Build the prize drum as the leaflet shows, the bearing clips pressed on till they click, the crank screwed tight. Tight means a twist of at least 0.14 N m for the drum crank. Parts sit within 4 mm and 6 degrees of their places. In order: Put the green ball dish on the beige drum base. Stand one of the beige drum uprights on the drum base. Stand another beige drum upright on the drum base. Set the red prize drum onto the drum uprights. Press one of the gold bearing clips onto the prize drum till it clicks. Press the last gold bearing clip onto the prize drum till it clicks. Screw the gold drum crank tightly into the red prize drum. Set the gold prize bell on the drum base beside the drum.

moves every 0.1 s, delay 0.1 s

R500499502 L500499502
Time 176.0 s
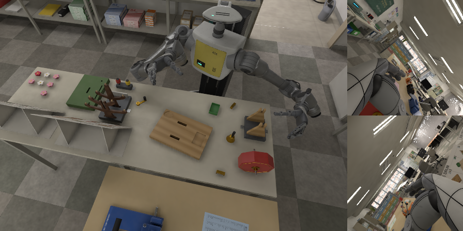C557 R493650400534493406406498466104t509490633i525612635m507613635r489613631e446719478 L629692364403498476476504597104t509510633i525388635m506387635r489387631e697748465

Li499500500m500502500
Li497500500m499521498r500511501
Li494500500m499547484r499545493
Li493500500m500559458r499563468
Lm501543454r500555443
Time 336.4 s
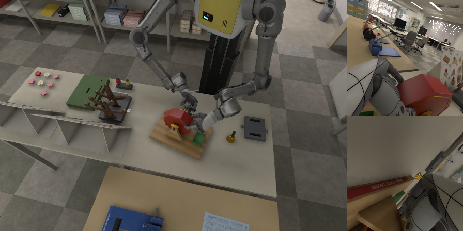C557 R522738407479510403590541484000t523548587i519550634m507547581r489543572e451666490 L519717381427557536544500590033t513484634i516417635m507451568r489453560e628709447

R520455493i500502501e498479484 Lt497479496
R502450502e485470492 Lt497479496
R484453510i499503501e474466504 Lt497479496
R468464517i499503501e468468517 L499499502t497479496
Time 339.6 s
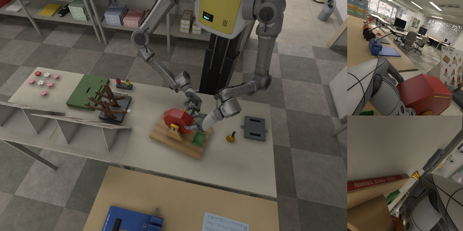C557 R527733405479510403590541484000t523548587i519550634m507547581r489543572e452670492 L519717381427557536545500590033t513484634i516417635m507451568r489453560e628709447

R495450505i499503501e481468494 Lt496479496
R478457513i499504501 Lt496479496i503523496
R465470518i499504501 Lt495479496
R456488522i499503501e468482533 Lt496479496
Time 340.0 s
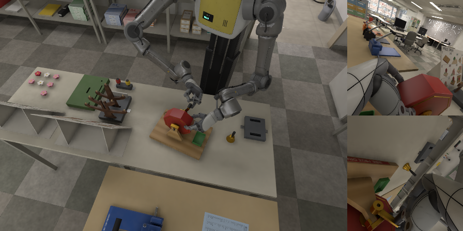C557 R523714407479511403590541485000t523548587i518554635m507547581r489543572e445658490 L519717381427557536545500590033t513484634i517418635m507451568r489453560e628709447

R458503521i500496499e475491534 Lt496479496
R470513515 Lt495479496
R483514508i501494498 Lt495479496
R493508504i500498499 Lt496479496
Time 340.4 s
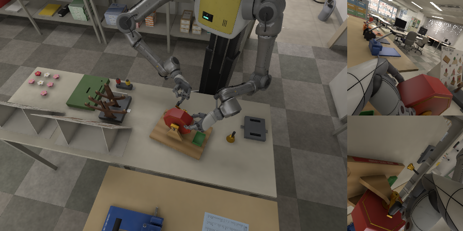C557 R508716415479510403590540485000t523548587i518552635m507547581r489543572e435653503 L519717381427557536544500590033t513484634i517417636m507451568r489453560e628709448

Lt496479496
R500500501i500499500 Lt496479496i502523495
Ri500498500 Lt496479496
R499504502i500499500 Lt496479496
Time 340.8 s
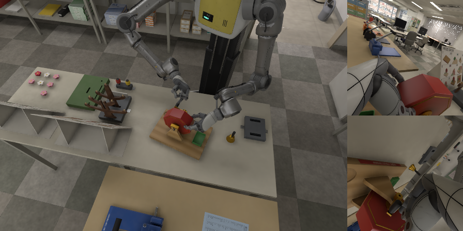C557 R507718415479510403590541484000t523548587i519551634m507547581r489543572e434654505 L519717381427557536544500590033t513484634i517418636m507451568r489453560e628709448

R494515504500501501500i500501500 Lt496479496
R492521504 Lt496479496
R495518503e504509502 Lt496479496
R498513502e504506499 Lt496479496
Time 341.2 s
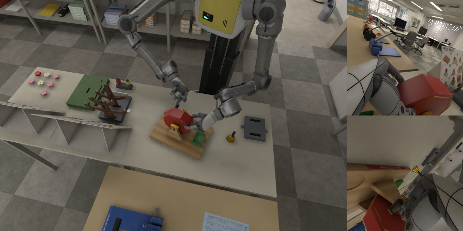C557 R505724416478510403590541484000t522547587i519549634m507547581r489543572e435658507 L519717381427557536544500590033t513484634i517417636m507451568r489453560e628709448

R500511501e503505499 Lt496479496
R501509501 Lt496479496
R502507501 Lt496479496
R502505501i499503501 Lt496479496
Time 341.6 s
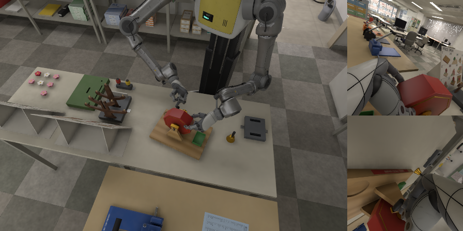C557 R505728416478510403590541483000t522547587i519549633m507547581r489543572e437660507 L519717381427557536544500590033t513484634i517417636m507451568r489453560e628709447

R501504501 Lt496479496
Lt496479496
R501501500i499504501 Lt496479496
R501500500i499505502 Lt496479496
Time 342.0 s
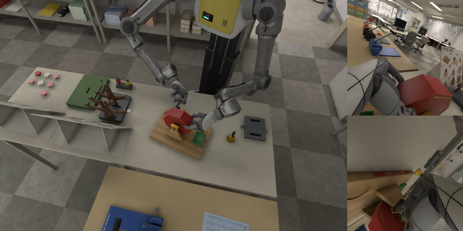C557 R505730416478510403590541484000t522547587i519549634m507547581r489543572e437662507 L519717381427557536544500590033t513484634i517417636m507451568r489453560e628709447

Lt496479496
Lt496479496
R500499501i499506502 Lt497488498i501513498
R497498501i499507502 Lt500499500i500501500
R498497506i499507502 Lt500501500i500499500
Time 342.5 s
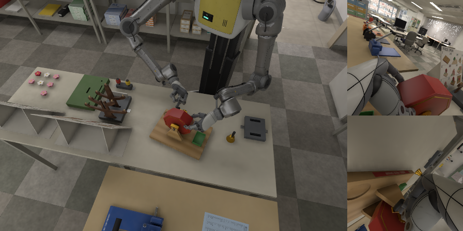C557 R505730416478510403590541484000t522548587i519550634m507547581r489543572e437662507 L519717381427557536544500590033t513484634i517417636m507451568r489453560e628709447

R502497517501501500500
R504494528504505499500i499505501e494500513 Lt500501500i501500500
R502489535510512499500i500501500e494497512 L501498501t500501500i500499500
R496486534516518499500i500499500e494492506 Lt499504500i500496500
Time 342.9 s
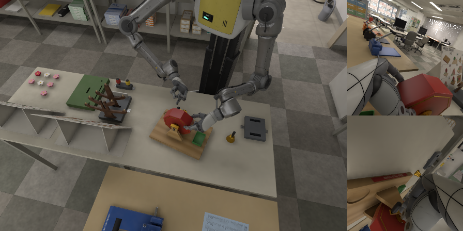C557 R505728424473515405589541481000t523548587i518553635m507547581r489543572e435661511 L519717381427557536545500590036t513486634i517415636m507451568r489453560e628710447

R487485528519522498500i500501500e494486498 L502498500t499507500i499491500m500501505r500502505
R480485520520524497500i500501500 L506495498500500499500t498509500i499489500m500501506r500503507
R477484514520524495500 L514488493499501498500t499508500m500500508r500503507
R477484512520524493500 L524482490497505494500t500504500m500500507r500501506
